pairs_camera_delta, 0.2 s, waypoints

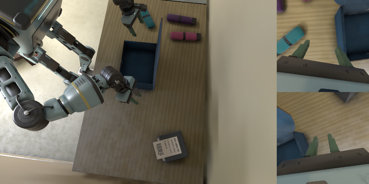R -6 32 916, 47 44 76, -33 89 -31, 30. L -3 -348 1046, 34 39 85, -45 87 -22, 78. Base. Camera 986, 0 -31 -95

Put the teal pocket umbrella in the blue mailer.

R: position x=+0 y=+0 z=+0 | L: position x=+11 y=-30 z=+11 rotation rx=+3.0 ry=-0.6 rz=+9.1 | base forward=+0 left=+0 turn_left=+0.0
